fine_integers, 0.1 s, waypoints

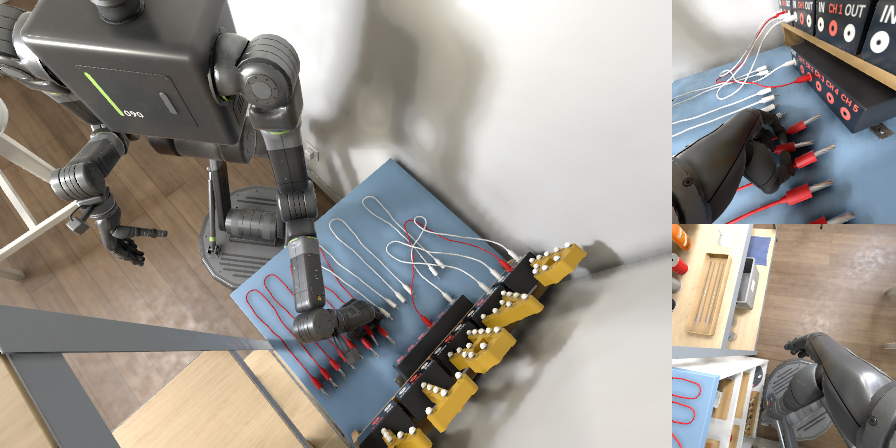R 263 -88 122, 4 70 -72, 53 -62 -58, 96, tips 15 -12 123, 21 106 124, 4 106 125, -13 107 122, -28 104 102. L 388 488 -4, 27 32 -91, 76 -65 0, 1, tips 18 -34 106, 22 -57 107, 6 -43 66, -10 -40 59, -21 -40 53. Base. Camera 449 380 940, -35 -1 -94, -11 99 3
26332,-8837,12151,-23060,-6430,-3102,9600,1501,-1208,12305,2110,10568,12423,396,10636,12531,-1253,10674,12161,-2815,10440,10220,38775,48809,-408,-26386,-12100,-5812,97,1787,-3421,10589,2216,-5711,10742,647,-4325,6620,-951,-4020,5877,-2112,-3970,5347,0,0,0

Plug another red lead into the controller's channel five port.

26354,-8830,12144,-23067,-6431,-3097,9600,1492,-1200,12307,2112,10562,12425,393,10631,12533,-1256,10666,12164,-2816,10434,10224,38802,48836,-392,-26269,-12069,-5749,0,1873,-4726,9997,2116,-4511,10142,647,-4326,6396,-954,-4120,5650,-2104,-4051,5209,8,4,-12
